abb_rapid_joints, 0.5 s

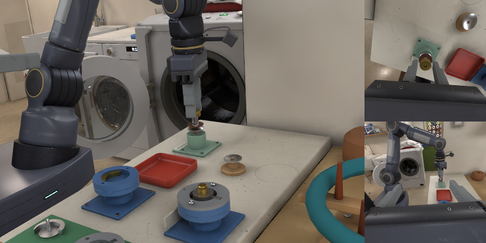R joints 13 15 5 95 55 96 68, 399 -115 274, -18 97 -15, 98 17 -3, 110. L joints 2 15 2 98 -23 68 -150, 438 270 91, 1 0 -100, 35 -94 0, 34. Torso joints 435. Camera 975 -435 368, -60 74 -32, 79 60 -8
T_ROB_R: MoveAbsJ [13.2,15.4,5.1,95.4,55.3,96.0,68.2], vmax, fine, tool0;
T_ROB_R: g_MoveTo 110.0;
T_ROB_L: MoveAbsJ [1.5,15.2,2.0,98.5,-22.5,67.5,-150.3], vmax, fine, tool0;
T_ROB_L: g_MoveTo 34.4;
Set_torso [434.9];

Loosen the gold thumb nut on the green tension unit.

T_ROB_L: MoveAbsJ [0.8,15.3,1.0,98.5,-22.2,67.4,-144.1], vmax, fine, tool0;
T_ROB_L: g_MoveTo 0.4;
